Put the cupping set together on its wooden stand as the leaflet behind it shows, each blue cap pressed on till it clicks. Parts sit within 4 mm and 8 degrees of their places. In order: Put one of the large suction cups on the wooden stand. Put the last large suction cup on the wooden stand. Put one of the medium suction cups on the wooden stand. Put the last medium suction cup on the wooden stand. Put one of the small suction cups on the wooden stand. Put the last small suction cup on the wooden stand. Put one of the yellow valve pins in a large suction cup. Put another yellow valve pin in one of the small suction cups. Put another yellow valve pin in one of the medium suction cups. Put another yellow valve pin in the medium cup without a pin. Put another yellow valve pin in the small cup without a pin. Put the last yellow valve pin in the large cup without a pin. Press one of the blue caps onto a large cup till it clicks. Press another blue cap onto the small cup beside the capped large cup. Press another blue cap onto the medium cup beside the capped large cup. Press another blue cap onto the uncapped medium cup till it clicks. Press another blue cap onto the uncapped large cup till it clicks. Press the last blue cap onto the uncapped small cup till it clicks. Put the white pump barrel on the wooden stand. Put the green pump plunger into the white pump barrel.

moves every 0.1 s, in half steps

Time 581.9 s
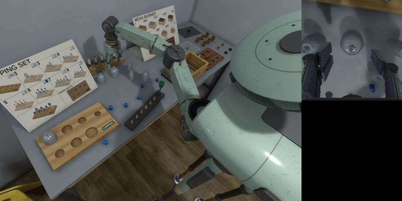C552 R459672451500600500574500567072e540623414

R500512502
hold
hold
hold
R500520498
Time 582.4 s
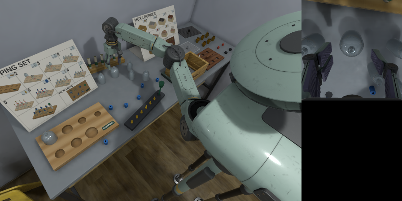C552 R459673451500600500574500567073e541624415

R500542498
R502558500
R500562500
R500550500
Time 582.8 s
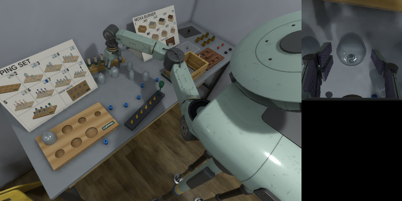C552 R459684451500600500574500567072e542629416

R500532500
R500518500
hold
hold
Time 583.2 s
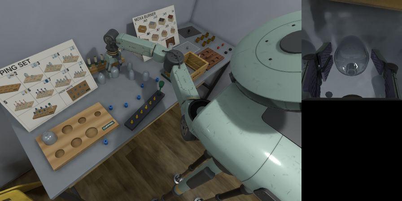C552 R459689451500600500574500567073e542632416

hold
R500498500500500500479
hold
hold
hold
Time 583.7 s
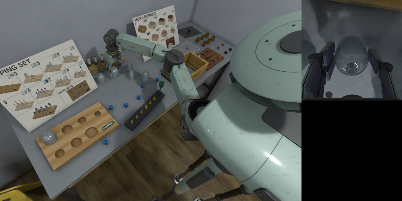C552 R459688451500600500574500567057e542631416

hold
hold
R500490498500500500493
R500470496500500500504
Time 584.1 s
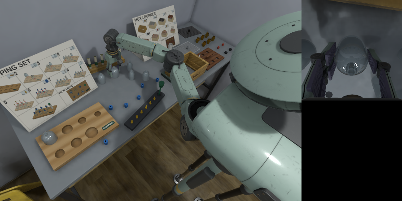C552 R459688451500600500574500567056e542631416

R501450482
R504438458
R506446430
R507462405
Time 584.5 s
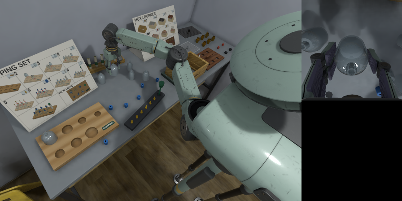C552 R459678445500600501574500567056e546625416

R504482394
R502494392e518478497
R500498390e508484498
R498498388e500490498
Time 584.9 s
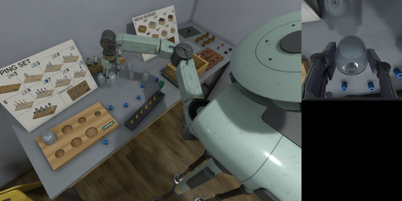C552 R460674420500600501574499567056e550620415

R493500386e490490497
R490500388
R488498391
R486498389
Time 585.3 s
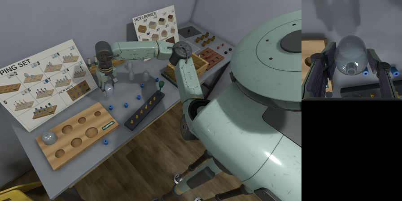C552 R458674396500600501574499567056e546618414

R482498389
R480498389
R478498389
R476498393
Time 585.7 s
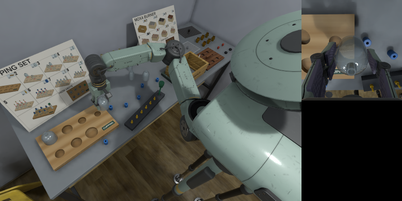C552 R454673372500600501574499567056e535615411

R474498395
R470498396
R470506400
R471520414
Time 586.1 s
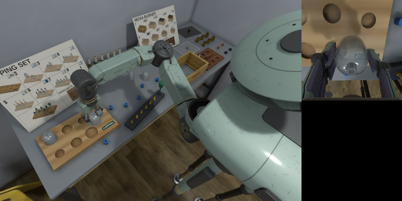C552 R448673350500600501574499567056e520613404

R478530439
R488532467
R497526488
R500518498
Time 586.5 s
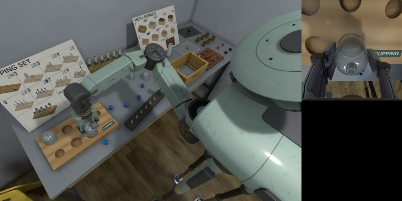C552 R445680341500600500574500567056e513615400

R500510500
R500504502
R500502502
hold
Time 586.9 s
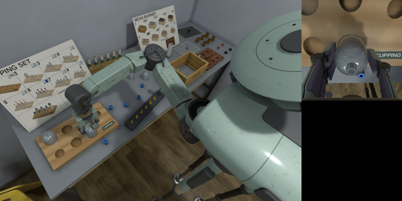C552 R445681341500600500574500567056e513616401

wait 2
R500502500
R500506498
R500508498
R500510500
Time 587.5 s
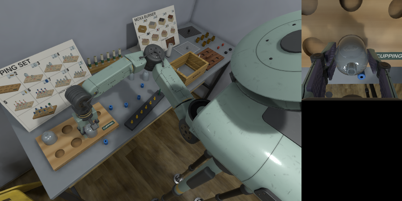C552 R445682341500600500574500567056e512616400

R500510500
R500510500
R500510500
R500510500
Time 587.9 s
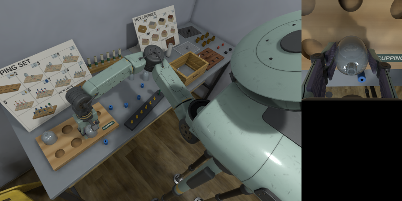C552 R445685341500600500574500567056e512618401

R500508500
hold
hold
R500502500500500500510
hold
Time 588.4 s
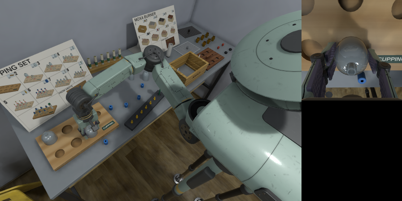C552 R445685341500600500574500567056e512618401

hold
hold
hold
hold
R500490500
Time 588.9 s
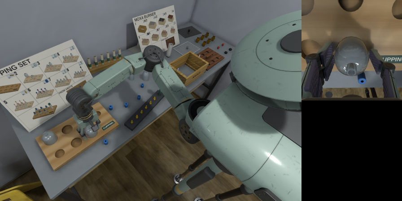C552 R445686341500600500574500567067e512618401

R500472500
R500444500
R500420502
R501416518500506500500e516472499
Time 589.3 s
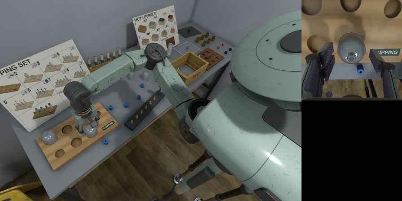C552 R445675341500600500574500567067e513613400

R505428544500516500500e525494513
R506452570500526500496e535504522
R509476588500532498500
R509490594500536498500
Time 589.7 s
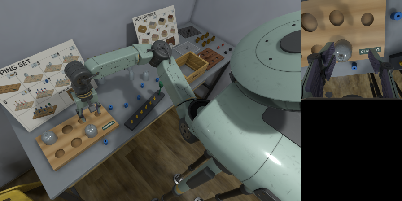C552 R446664354500600500584500554062e521612404

R511500589500538500500
R511502584502536500500
R511502580502536500500
R511502578500536500500
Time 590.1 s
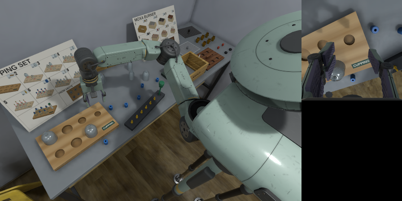C552 R448663372500600500596500529062e531612408

R511502578500536500500
R510504576500536500500
R510502576502536500500
R512502575502536500500
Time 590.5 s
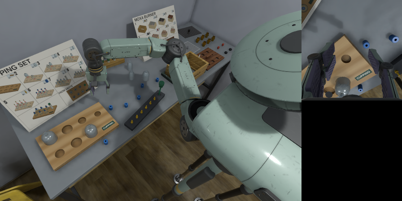C552 R451664389500600500600500503062e538613411

R512502575500536500500
R512502575500536500500
R513502579500536500500
R511502582502536500500
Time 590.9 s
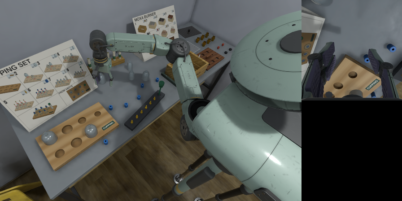C552 R453664405500600500597500476062e543613412

R507502584502536500500
R493504587500534500500
R473508592500534500500
R456516579502528500500
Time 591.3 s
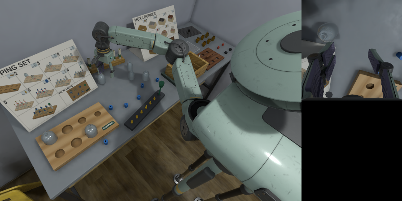C552 R452665424500600499587499451063e540615412

R443524557502520500500
R446530535502512502500
R463532518502506502500
R480524507
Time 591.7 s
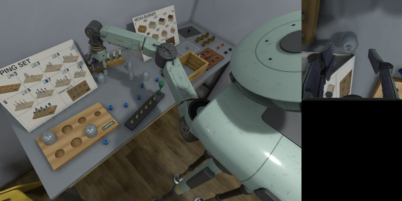C552 R442671433500600499581499442063e529619410

hold
hold
hold
R498520500
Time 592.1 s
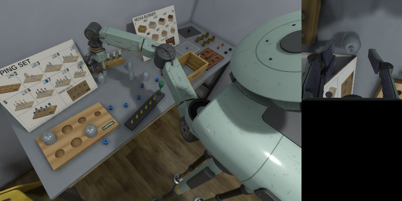C552 R441672433500600500582500442063e528620410

R496544500
R498560500
R500562500
R500552500
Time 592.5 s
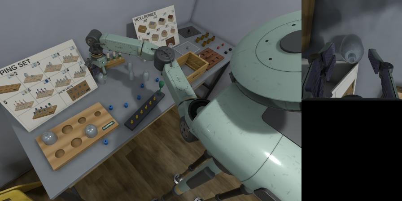C552 R441684434500600500582500442063e528625411

R500534500
R500516500
hold
hold
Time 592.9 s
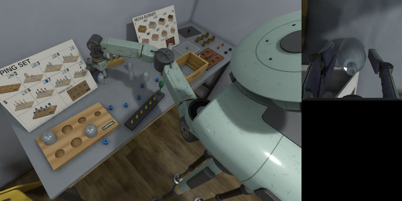C552 R441688434500600500582500442063e529627412

hold
R500500500500500500479
hold
hold
hold
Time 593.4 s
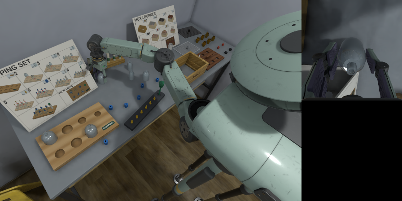C552 R441688434500600500582500442048e529627412

hold
hold
hold
R500500500500500500493
R502490498500500500504
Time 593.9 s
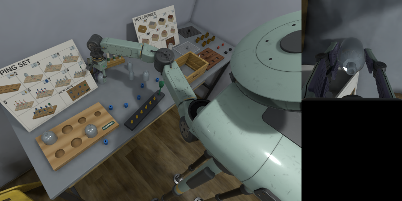C552 R441688434500600500582500442046e529627412

R504474498
R523456489500498500500
R553450473500496500500
R572452456500494500500
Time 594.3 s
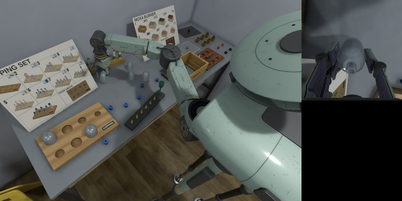C552 R448679430499600501583501444046e535622413

R575458438498490498500
R557466419498486498500
R530472404498482498500
R504478394498480498500
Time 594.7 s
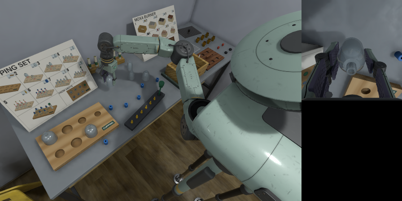C552 R458672412499600501588501453046e549616414

R482480391498478498500
R466482392498476498500
R460482392500474500500
R460482394500474500500
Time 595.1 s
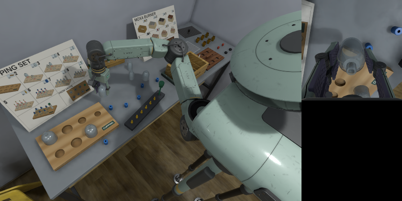C552 R451668389500600501595500470046e540613411

R460482398498476500500
R460482396498474500500e436484472
R460482398500474500500
R462482394500474500500
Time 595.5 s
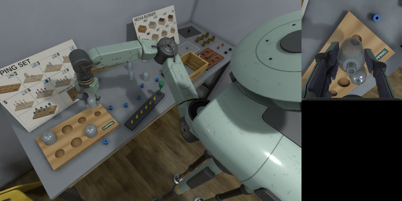C552 R444665370500600501599500486046e526609405

R464484394498476500500
R464488394498476502500
R464494394500476502500
R468510398500478500500
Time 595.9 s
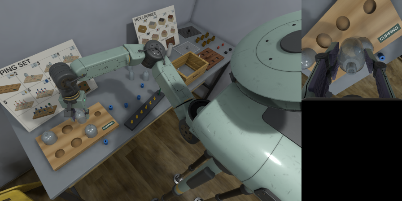C552 R435663344500600501600500506046e511608396

R470528400500480500500
R475548415498482502500
R482564439498484502500
R492566466498490500500
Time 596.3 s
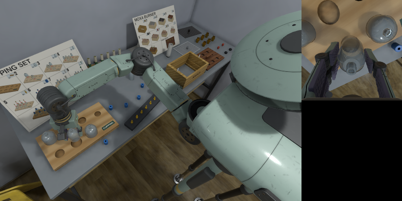C552 R430674328500600500598500519046e499613388

R497554486
R500532496500500502500
R500518500
R500508502
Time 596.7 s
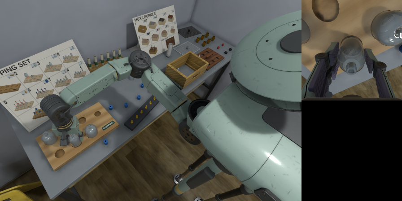C552 R430680327500600500598500519046e497617388

R500506502
hold
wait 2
R500502500
R500506498
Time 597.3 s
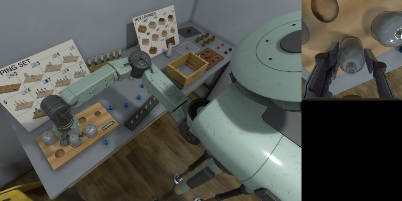C552 R430681327500600500598500519046e497617388

R500510498
R500510498
R500510500
R500510500
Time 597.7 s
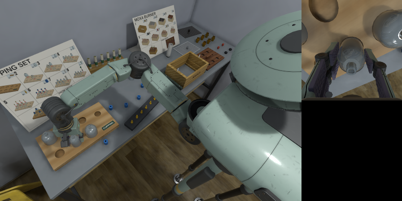C552 R430683327500600500598500519046e497618388

R500510500
R500512500
hold
R500504502
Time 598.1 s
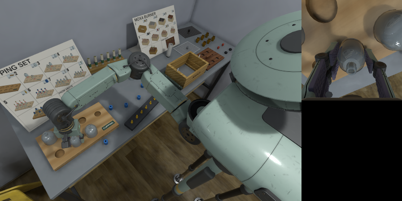C552 R430685327500600500598500519046e497619388

R500500500
hold
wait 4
R500500500500500500510
hold
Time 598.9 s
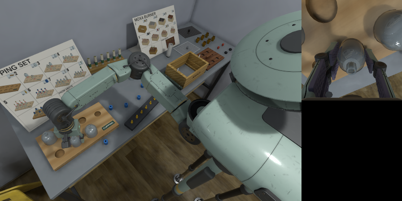C552 R430685327500600500598500519049e497619388

hold
hold
R500496502
R500478500
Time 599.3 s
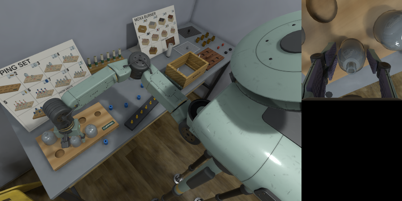C552 R430684327500600500598500519057e497619388

R500456500
R502430502
R507414510500500500506
R520420529500498500500
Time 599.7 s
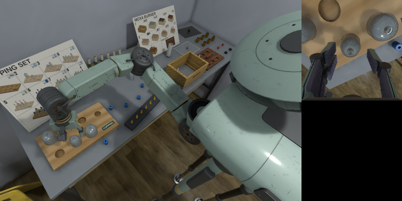C552 R431669328499600500598501519060e499613387

R535442552
R550466573500498498500
R559486587500498498500
R561498591
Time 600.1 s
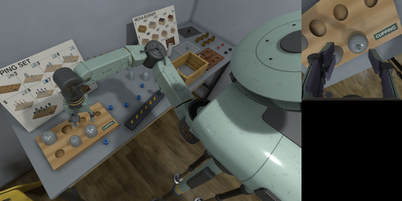C552 R442663344499600500598501521063e512609397

R561502593500498498500
R561504591500496498500
R561502591
R561504593502496498500
